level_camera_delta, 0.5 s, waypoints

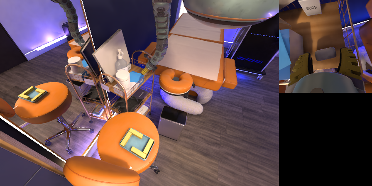R 55 645 894, -44 84 31, 56 -1 83, 65. Camera 1389, 0 72 69, 100 0 0

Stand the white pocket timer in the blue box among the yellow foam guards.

R497504503500500500460
